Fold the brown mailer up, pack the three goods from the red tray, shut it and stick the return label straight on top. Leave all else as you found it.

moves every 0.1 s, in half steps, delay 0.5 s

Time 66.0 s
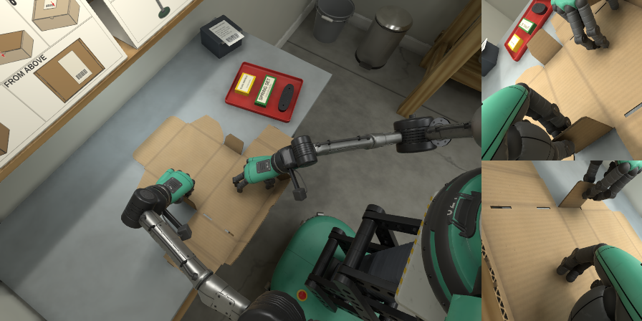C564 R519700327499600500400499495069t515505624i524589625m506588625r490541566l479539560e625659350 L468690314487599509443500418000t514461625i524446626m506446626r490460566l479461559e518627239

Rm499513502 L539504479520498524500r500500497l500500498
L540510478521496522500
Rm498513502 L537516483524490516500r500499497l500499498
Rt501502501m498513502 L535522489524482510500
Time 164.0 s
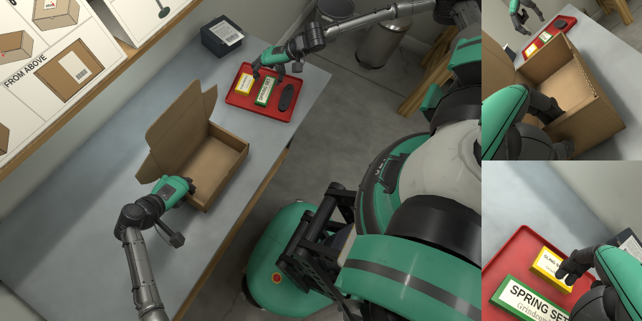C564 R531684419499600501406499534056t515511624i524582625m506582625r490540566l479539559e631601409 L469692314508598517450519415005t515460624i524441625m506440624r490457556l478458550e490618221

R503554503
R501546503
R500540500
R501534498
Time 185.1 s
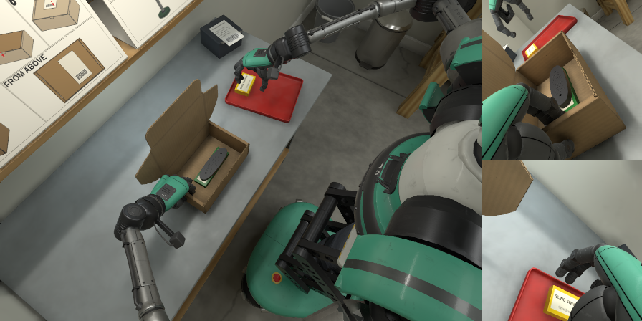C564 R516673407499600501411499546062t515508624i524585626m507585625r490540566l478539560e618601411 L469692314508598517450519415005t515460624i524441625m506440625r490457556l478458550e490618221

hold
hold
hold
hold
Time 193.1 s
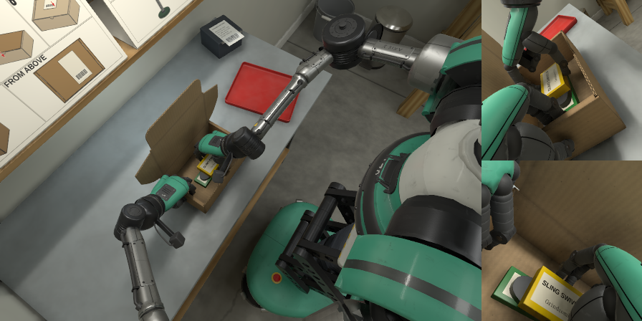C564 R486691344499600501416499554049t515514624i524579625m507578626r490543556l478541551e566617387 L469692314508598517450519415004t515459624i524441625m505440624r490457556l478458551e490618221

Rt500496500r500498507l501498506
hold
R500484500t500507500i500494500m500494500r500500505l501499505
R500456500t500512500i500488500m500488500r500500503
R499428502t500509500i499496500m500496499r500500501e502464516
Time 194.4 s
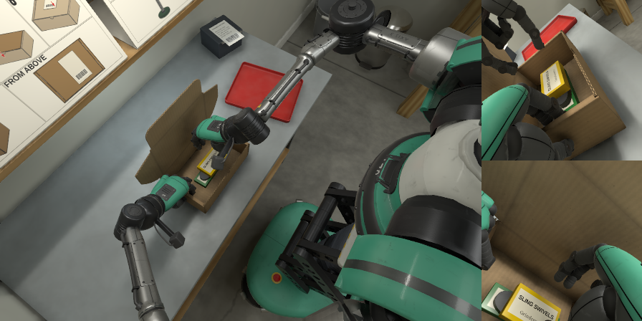C564 R486671345498600502416497554044t515517624i524576625m507576625r490540566l479539560e567609390 L469692314508598517450519415004t515459624i525441625m505440624r490457556l478458551e490618221

R492440508505500509500t500499500i501500500m500500501l500500501e502472505
R495444507506500507500i500501500l501500500
R495442507506500507500m500501501l500499500
R493442506504500506500
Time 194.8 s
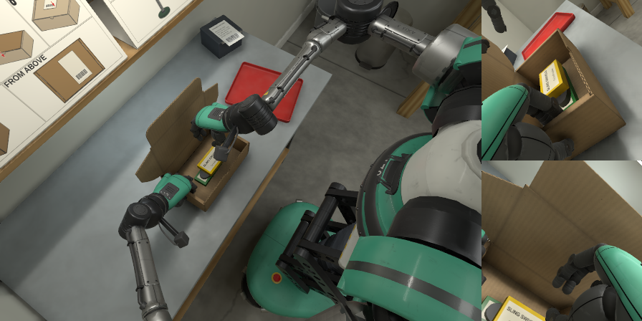C564 R486658345493600505416491554026t515527623i523568625m506569625r490540565l479539559e567603392 L469693316502598520448518416004t515459623i525441624m505440624r490457556l478458551e491618221

R495444507504500506500
R486436512505500509500e502470501
R471426523505500509500e501462498
R454434533504500506500
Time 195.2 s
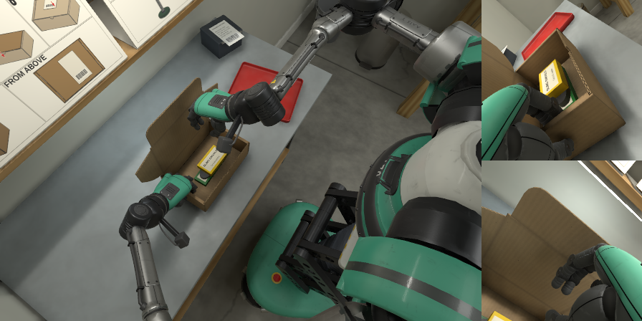C564 R485646346486599509417483553027t515526624i524568625m506568626r490540566l479539560e568597393 L469693316501598520448518417004t515459623i525441624m505440624r490457556l478458551e491618221

R438462539503500503500
R442498536
R459532526
R476554516
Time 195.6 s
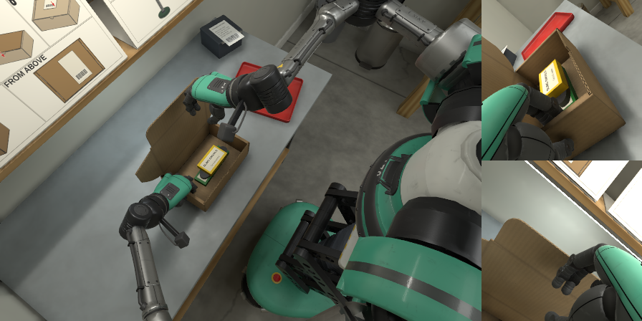C564 R483632347480597513418477552028t515525624i524568625m506568625r490540566l478539559e568592393 L469693316501598520448518417004t515459623i525441624m505440624r490457556l478458551e491618221

R487558510e496520498
R493542506
R496520505
R497506503
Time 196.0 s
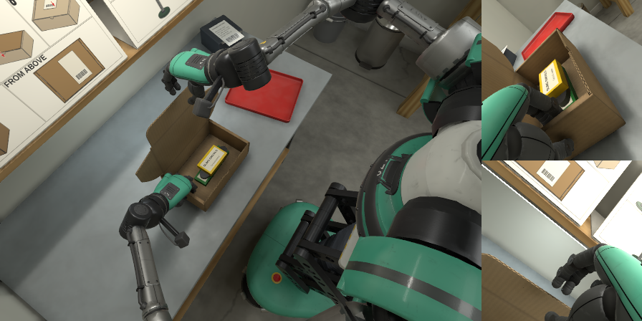C564 R472626354478597515419474552028t515525624i524568625m506568625r490540566l478539559e567589392 L469693316501598520448518417004t515459623i525441624m505440624r490457556l478458551e491618221

hold
hold
hold
R497502503
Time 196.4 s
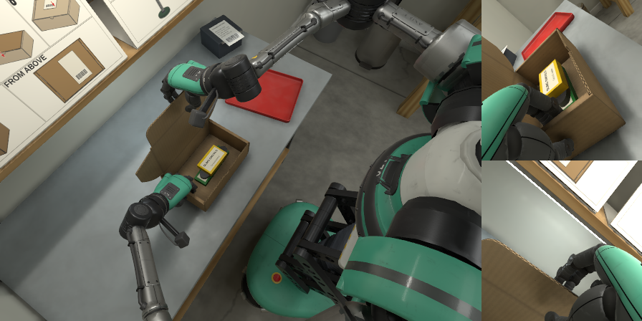C564 R470635356478596515419474552028t515525624i524568625m506568625r490540566l478539559e566593391 L469693316501598520448518417004t515459623i525441624m505440624r490457556l478458551e491618221

R493504506
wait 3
Rt500503500i500497500m500496500
Rt500504500i500496500m500495500
Ri500496500m500495500
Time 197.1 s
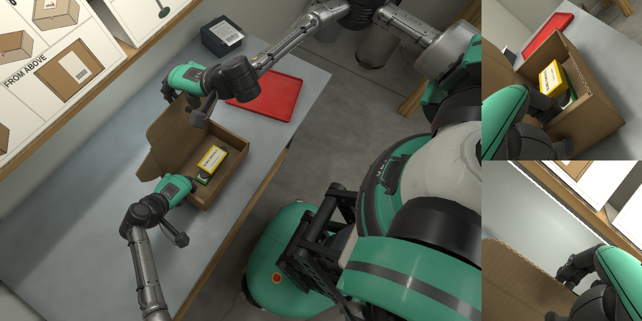C564 R470636356478596515419474552028t515525624i524568625m506568625r490540566l478539559e566593391 L469693316501598520448518417004t515459623i525441624m505440624r490457556l478458551e490618221

Rt500503500i500496500m500495500
Rt500503500i500496500m500495500
Ri500496500m500495500
Rt500503500i500496500m500495500
Rt500503500i500496500m500495500
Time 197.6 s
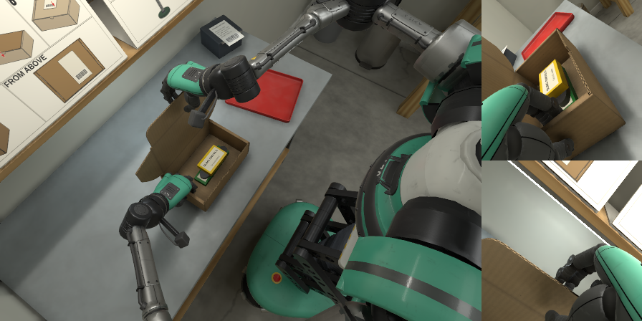C564 R470636356478596515419474552023t515528624i524566625m506565625r490540566l478539559e566593391 L469693316501598520448518417004t515459623i525441624m505440624r490457556l478458551e490618221

Rt500503500i500495500m500494499
Rt500503500i500495500m500495499
Rt500503500i500495500m500496500
Rt500504500i500495500
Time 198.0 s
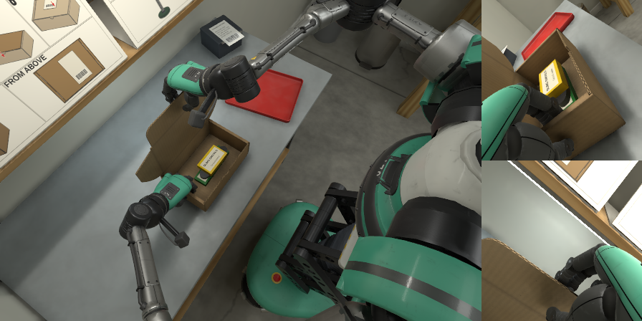C564 R470636356478596515419474552014t515531624i524561625m506559625r490540566l478539559e566593391 L469693316501598520448518417004t515459623i525441624m505440624r490457556l478458551e490618221

Rt500501500i500497500m500499500
Rt501510497i499496498m499494497r500500499l501501499
Rt502520491i497491495m499490493r500500497l501500497
Rt503526488i497489494m499487492l501500497
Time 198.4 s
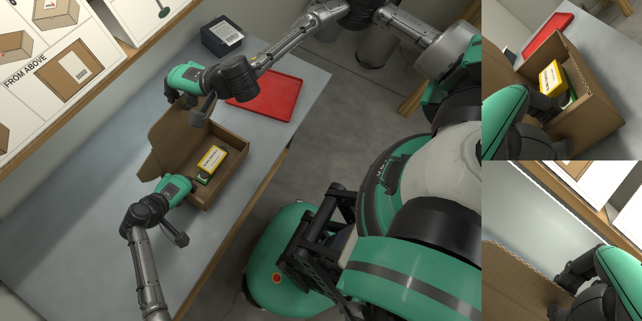C564 R470636356478596515419474552004t515535624i524555625m506552625r490540566l478539559e566593391 L469693316501598520448518417004t515459623i525441624m505440624r490457556l478458551e490618221

R499502502501500503500r500500497l501500497
R508502497509500515500i497488495m499487493r500500497l501500497
R516506494515500526500m502487492
R519508491517500531500m501486492r500500497l500500498
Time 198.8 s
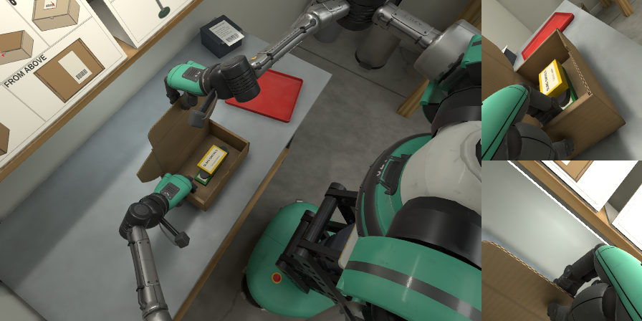C564 R470636356478596515419474552000t516536624i524551625m506551626r490540566l479539559e566593391 L469693316501598520448518417004t515459623i525441624m505440624r490457556l478458551e491618221

R520512489519500532500
R518516488519500532500t502523490r500501497l500501498e497512497
R517520490519500532500
R516524492519500532500
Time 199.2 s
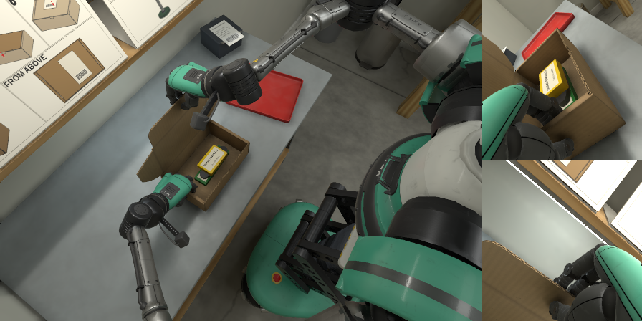C564 R470636356474595517420469551000t515539623i523551625m504551625r490540562l479539555e567594392 L469693316501598520448518417004t515459623i525441624m505440624r490457556l478458551e490618221

R514530493518502529500i497487494r499501499l500501499
R513538495518502529500
R511546494518502529500e481534477
R508556497519500527500t503523490m498486492r500501499l500501499e479538472
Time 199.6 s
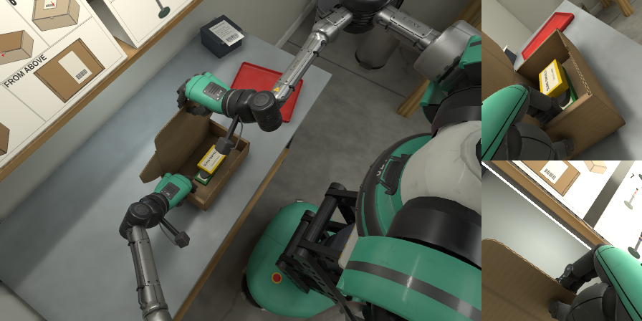C564 R474637353453583530430444544000t515539623i523552625m506551625r490540559l479539553e568596393 L469693316501598520448518417004t515459623i525441624m505440624r490457556l478458551e490618221

R507558499517500522500t502514495i499490496m499489495e483538473
R509544495506500507500t500502499i500497499m499496499r500500501l500500501
R509522495497500492500t499500500i499500500m498499500r500499501l500499501
R505514498492500484500t500500499i499501500m499500500
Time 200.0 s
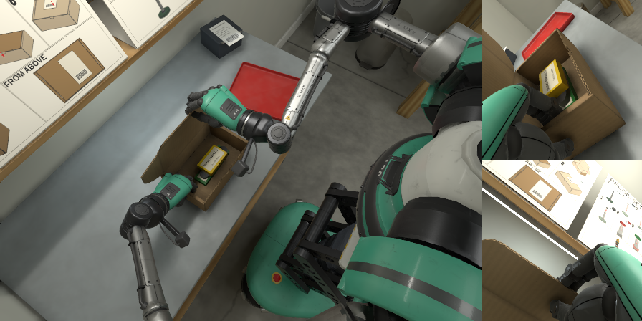C564 R478638351435564541446423535000t515540623i522553625m506552625r490541557l479541552e566601391 L470693316501598520448518417004t515459623i525441624m505440624r490457556l478458551e490618221

R502512501489500480500t500502499i500499500
R499514502486500477500t500501499i500499499
R499516502485500474500t500498499i499502499m499501498
R499522502484500470500t500489500i500511499m499510498r500500503l501500502e507492509
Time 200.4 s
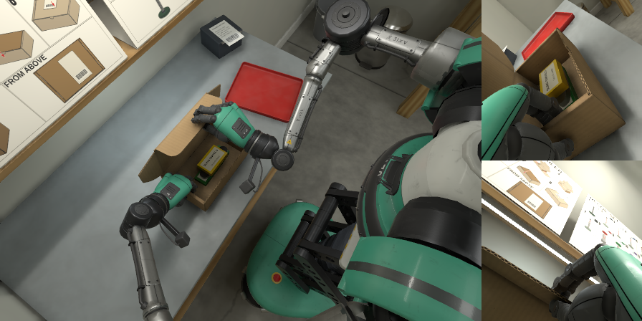C564 R481645349426548547460412526000t515539623i523553626m508554626r490542556l478542551e563607387 L469693316501598520448518417004t515459623i525441624m505440624r490457556l478458551e491618221

R498528504483500467500t500493501i501506499m499505498r500499504l500500503e507492509
R496532505482500466500t500489501i501509498m499507498l500499503e511498511
R495536507480500466500t500493501i501507499m499505499r500499503e511502509
R492538508480500466500t500489500i501512499m499509499l500500502e508500508
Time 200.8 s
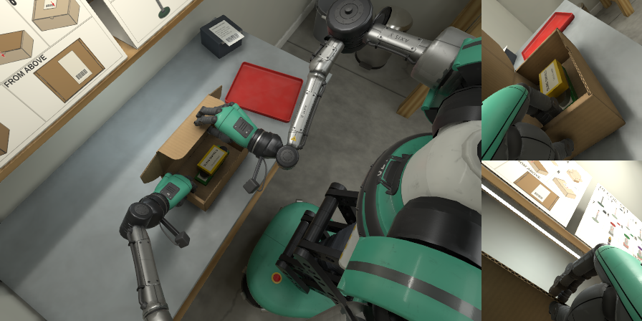C564 R483646348432560543450420532004t515538623i523556626m507557627r490541557l478541552e565607389 L470693316501598520448518417004t515459623i525441624m505440624r490457556l478458551e491618221

R489536511480500466500i501509500r500500502l501500502e508500508
R484530513481500468500t500495501i501507500m500505501r500500502e505498504
R481522514484500472500t500500501i500502500m501500501r500500502l500500502
R487512510490500483500t500502500i500500501m501498501r500500502l500500502
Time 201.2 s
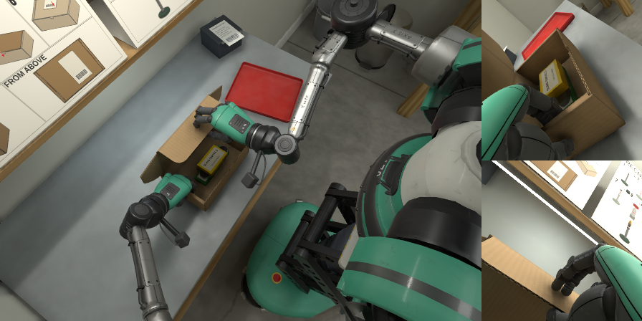C564 R484650347446576535435436541024t515528624i523566625m506568624r490540561l478540555e567605391 L470693316501598520448518417004t515459623i525441624m505440624r490457556l478458551e490618221

Ri500498501
Ri500497501r500501501
Ri500497501l501499501
Ri500497500
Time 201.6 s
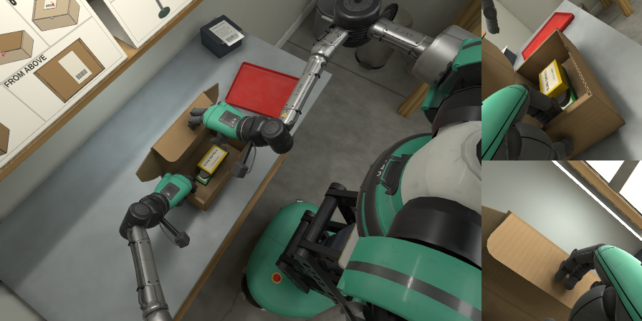C564 R483656348464590523424457548046t515517624i524579624m505577624r490540564l479540557e568605392 L469693316501598520448518417004t515459623i525441624m505440624r490457556l478458551e491618221

Ri500498500
R505502498
R522494488501500503500i500499501
R537486483
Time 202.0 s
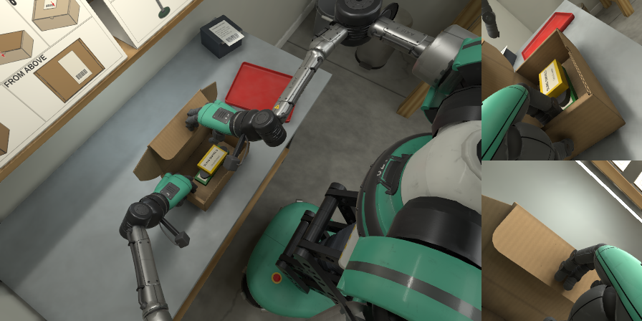C564 R482657348470594519421465550042t515519624i524578625m506575625r490540566l478540559e568604392 L469693316501598520448518417004t515459623i525441624m505440624r490457556l478458551e491618221

R544482484
R550476490498500495500e514486514
R553470498495500491500e520478519
R544480525486500492500t500497501i500503500m500503501e546486534
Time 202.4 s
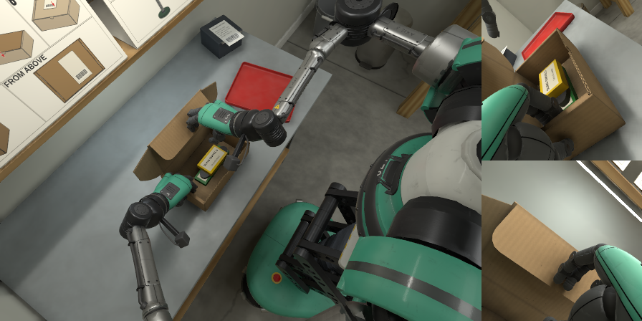C564 R483657348471594519421465550040t515519624i524574625m506575625r490540566l479539560e568605392 L469693316501598520448518417004t515459623i525441624m505440624r490457556l478458551e491618221

R523506564475502498500t500497500e582502552
R510528591466502503500m500502500e612512560
R506534600463502506500e622512551
R505536597460502507500e620508539
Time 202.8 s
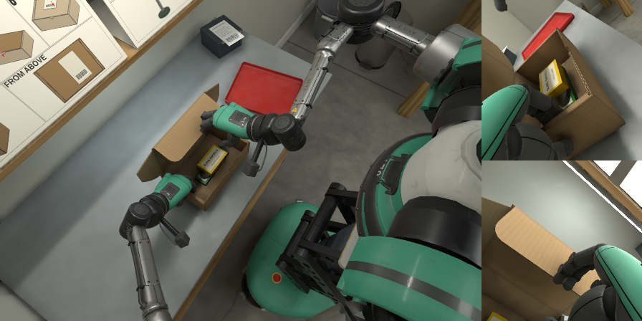C564 R492653344470593519421465550040t515519624i524574626m506575625r490540566l479539560e571604394 L469693316501598520448518417004t515459623i525441624m505440624r490457556l478458551e491618221

R505536597462502508500
R505538597462502508500
R505538597462502508500
R503538597460500507500
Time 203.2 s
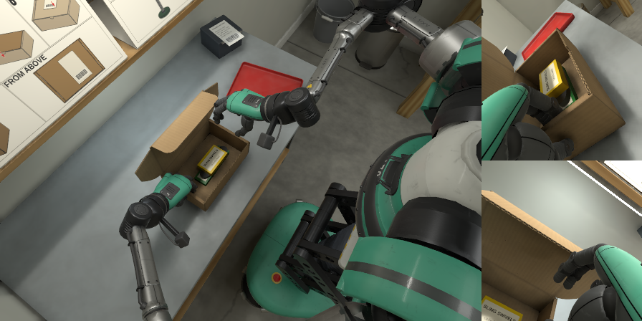C564 R499653354471596504421474555045t515517624i524577626m506577626r490540566l479539560e586603404 L469693316501598520448518417004t515459623i525441624m505440624r490457556l478458551e490618221

R501536596461500505500
R492530586465506511500
R478520569471512518500
R466514555474516520500
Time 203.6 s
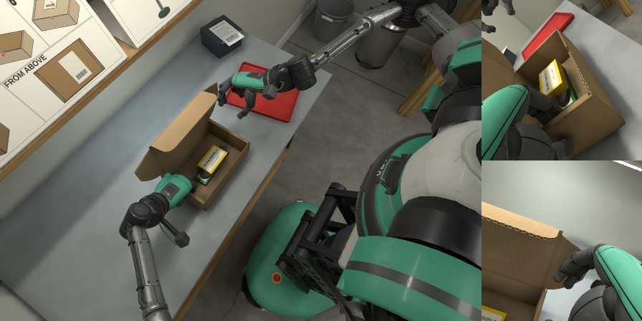C564 R501660373466591478423486562046t515516624i524577626m506577625r490540566l479539560e609605410 L469693316501598520448518417004t515459623i525441624m505440624r490457556l478458551e491618221

R457510545476520522500
R454508544477522523500
R454508542477522523500
R464506535482516518500
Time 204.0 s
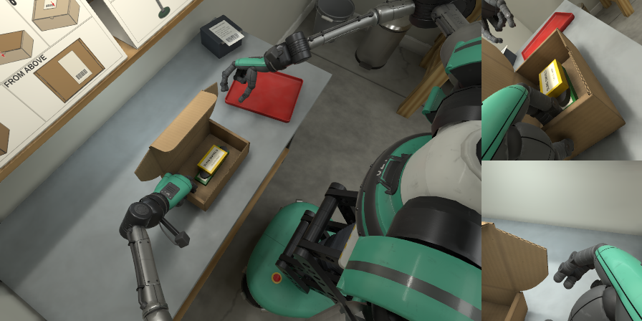C564 R501667391459579455424498565046t515516624i524577626m506577625r490540566l479539560e619605410 L469693316501598520448518417004t515459623i525441624m505440624r490457556l478458551e491618221

R481506520490508509500
R491502507497504503500
hold
hold
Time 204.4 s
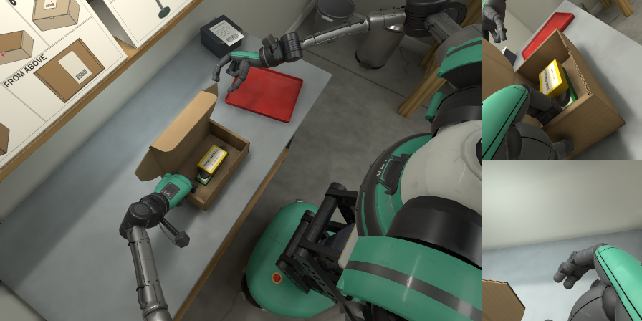C564 R493668401442563449433499574046t515516624i524577626m506577625r490540566l479539560e617612409 L469693316501598520448518417004t515459623i525441624m505440624r490457556l478458551e491618221

R497502501
R481502499
R451502493
R435502479500502500500
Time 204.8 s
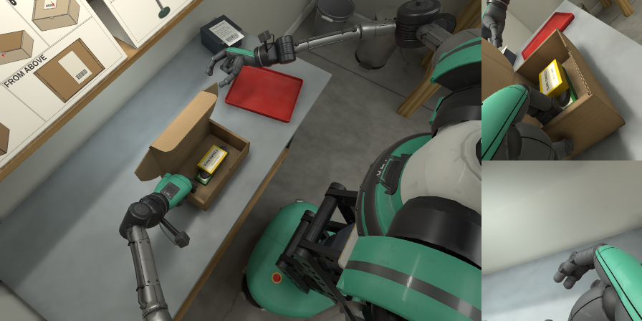C564 R488668405433553448439500579046t515516624i524577626m506577625r490540566l479539560e616618407 L469693316501598520448518417004t515459623i525441624m505440624r490457556l478458551e491618221

R443504461e457526484
R474504454500506500500
R509500463500512500500
R535502473500520500500
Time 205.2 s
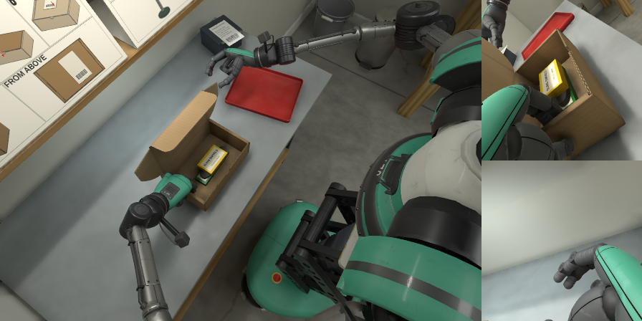C564 R487668405433553448439500579046t515516624i524577626m506577625r490540566l479539560e615619407 L470693316501598520448518417004t515459623i525441624m505440624r490457556l478458551e490618221

R544500477500526500500
R542500476500530500500
R538500472500532500500
R532502470500530500500e519534475
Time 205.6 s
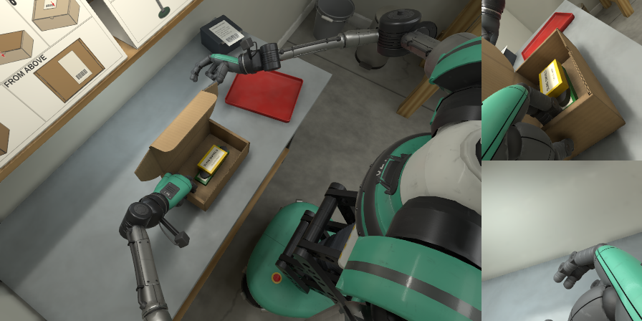C564 R477668397432553449440500580046t515516624i524577626m506577625r490540566l479539560e606624404 L469693316501598520448518417004t515459623i525441624m505440624r490457556l478458551e491618221

R525502467500528500500t501498500e509528478
R515500465e501522483
R503500462500500500500e499514491
R497504466499490497500t501496501i500502500m500502500e497502501
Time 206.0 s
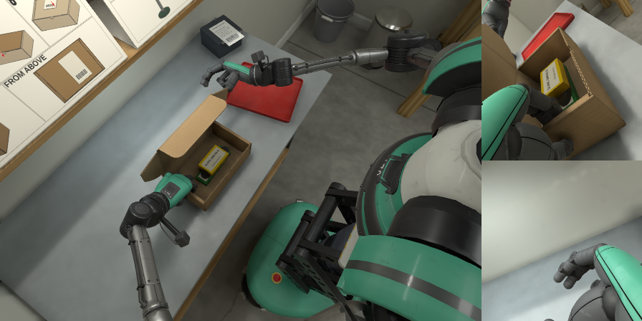C564 R486668392424553462455500589045t515517624i524577626m506577625r490540566l479539560e616634399 L470693316501598520447518417004t515459623i525441624m505440624r490457556l478458551e491618221

R491506475500484496500t501495501
R489506485502480494500t501494500m500501500
R488508486502478494500t501492500
R484508480502476494500t501491500
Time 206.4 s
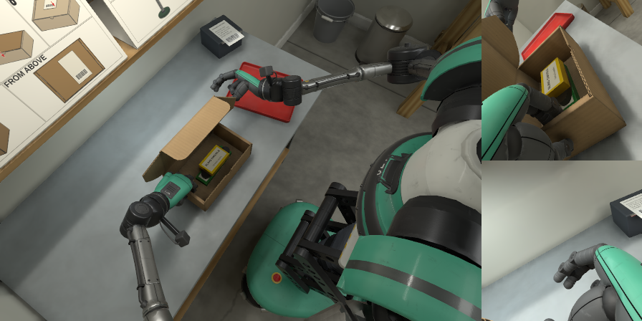C564 R491668386419553477472499596045t515518624i524577626m506577625r490540566l479539560e619640394 L470693316501598520447518417004t515459623i525441624m505440624r490457556l478458551e491618221

R475510472502470496500t501489501
R466512468499466497500t501490501i500498500m500498500
R461510469498466499500t501491501
R464508476500470500500t501500500i500499500m500499500
